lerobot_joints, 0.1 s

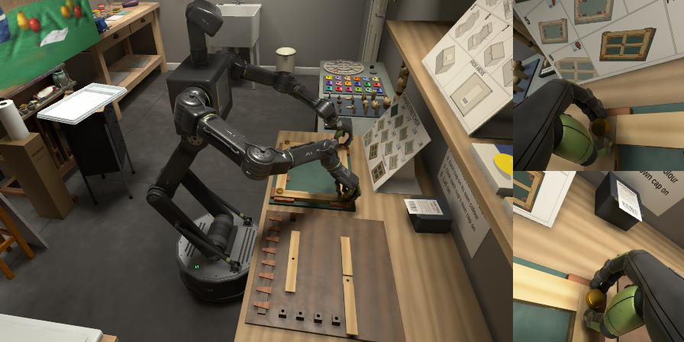R joints 72 32 -91 80 40 -64 76, 615 -179 52, 0 0 -100, 97 -25 0, 29, tips 14 25 124, 24 69 125, 6 70 125, -10 41 58, -22 41 53. L joints 63 27 -76 79 30 -81 84, 606 173 53, 0 -1 -100, -87 -49 1, 25, tips 15 -30 123, 23 -68 125, 6 -72 125, -10 -42 56, -22 -42 51. Torso joints 442. Base. Camera 469 -1186 926, -16 77 -61, 98 18 -3
{"right_j1.pos": 72.3, "right_j2.pos": 32.3, "right_j3.pos": -90.6, "right_j4.pos": 80.1, "right_j5.pos": 39.8, "right_j6.pos": -64.2, "right_j7.pos": 76.2, "right_grip.pos": 30, "right_thumb_x.pos": 14.3, "right_thumb_y.pos": 25.2, "right_thumb_z.pos": 124.1, "right_index_x.pos": 23.6, "right_index_y.pos": 68.8, "right_index_z.pos": 125.3, "right_middle_x.pos": 5.8, "right_middle_y.pos": 69.9, "right_middle_z.pos": 125.5, "right_ring_x.pos": -10.3, "right_ring_y.pos": 41.4, "right_ring_z.pos": 58.3, "right_little_x.pos": -21.7, "right_little_y.pos": 40.7, "right_little_z.pos": 52.9, "left_j1.pos": 63.4, "left_j2.pos": 27.2, "left_j3.pos": -75.8, "left_j4.pos": 79.2, "left_j5.pos": 30.1, "left_j6.pos": -80.8, "left_j7.pos": 83.5, "left_grip.pos": 26, "left_thumb_x.pos": 15.4, "left_thumb_y.pos": -29.7, "left_thumb_z.pos": 123.2, "left_index_x.pos": 23.4, "left_index_y.pos": -68.2, "left_index_z.pos": 124.9, "left_middle_x.pos": 6.2, "left_middle_y.pos": -71.7, "left_middle_z.pos": 124.8, "left_ring_x.pos": -10.3, "left_ring_y.pos": -42.3, "left_ring_z.pos": 56.4, "left_little_x.pos": -22.1, "left_little_y.pos": -41.6, "left_little_z.pos": 51.5, "t1.pos": 442.3, "forward.pos": 0.0, "left.pos": 0.0, "turn_left.pos": 0.0}

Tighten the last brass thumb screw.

{"right_j1.pos": 73.4, "right_j2.pos": 37.1, "right_j3.pos": -92.5, "right_j4.pos": 79.8, "right_j5.pos": 50.2, "right_j6.pos": -47.8, "right_j7.pos": 50.5, "right_grip.pos": 32, "right_thumb_x.pos": 14.3, "right_thumb_y.pos": 24.7, "right_thumb_z.pos": 124.1, "right_index_x.pos": 23.8, "right_index_y.pos": 69.2, "right_index_z.pos": 125.2, "right_middle_x.pos": 5.8, "right_middle_y.pos": 69.2, "right_middle_z.pos": 125.3, "right_ring_x.pos": -10.4, "right_ring_y.pos": 40.9, "right_ring_z.pos": 63.3, "right_little_x.pos": -21.4, "right_little_y.pos": 39.5, "right_little_z.pos": 56.8, "left_j1.pos": 63.7, "left_j2.pos": 17.9, "left_j3.pos": -73.2, "left_j4.pos": 67.9, "left_j5.pos": 27.8, "left_j6.pos": -94.6, "left_j7.pos": 99.8, "left_grip.pos": 27, "left_thumb_x.pos": 15.4, "left_thumb_y.pos": -26.7, "left_thumb_z.pos": 124.2, "left_index_x.pos": 23.4, "left_index_y.pos": -68.1, "left_index_z.pos": 124.9, "left_middle_x.pos": 6.2, "left_middle_y.pos": -68.5, "left_middle_z.pos": 124.8, "left_ring_x.pos": -10.3, "left_ring_y.pos": -41.7, "left_ring_z.pos": 58.4, "left_little_x.pos": -21.9, "left_little_y.pos": -41.6, "left_little_z.pos": 52.0, "t1.pos": 443.0, "forward.pos": -0.1, "left.pos": 0.0, "turn_left.pos": 0.0}
